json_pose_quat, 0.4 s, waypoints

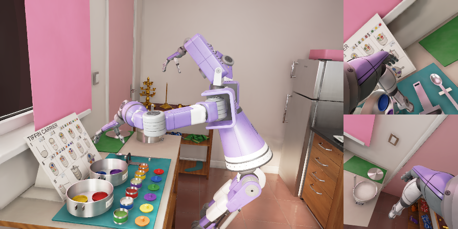R 464 -370 480, 0 0 -100, 100 0 0, 96, tips 15 -12 123, 21 106 124, 4 106 125, -13 107 122. L 594 233 126, -3 -1 -100, -97 -23 3, 96, tips 15 25 116, 21 -118 116, 3 -119 117, -13 -119 113. Base. Camera -86 1364 623, 28 -93 -24, -95 -31 6
{"right": {"position": [0.464, -0.370, 0.480], "rotation": [0.001, 0.707, 0.707, -0.001], "gripper": 0.096, "thumb": [0.015, -0.012, 0.123], "index": [0.021, 0.106, 0.124], "middle": [0.004, 0.106, 0.125], "ring": [-0.013, 0.107, 0.122]}, "left": {"position": [0.594, 0.233, 0.126], "rotation": [0.012, 0.784, -0.621, -0.008], "gripper": 0.096, "thumb": [0.015, 0.025, 0.116], "index": [0.021, -0.118, 0.116], "middle": [0.003, -0.119, 0.117], "ring": [-0.013, -0.119, 0.113]}, "base": [0.000, 0.000, 0.000]}

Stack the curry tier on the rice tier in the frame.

{"right": {"rotation": [0.001, 0.707, 0.707, 0.001]}, "left": {"rotation": [0.012, 0.784, -0.621, -0.009], "gripper": 0.095, "thumb": [0.015, 0.025, 0.115], "index": [0.021, -0.119, 0.116], "middle": [0.004, -0.120, 0.117], "ring": [-0.013, -0.119, 0.114]}, "base": [-0.002, -0.001, 0.174]}
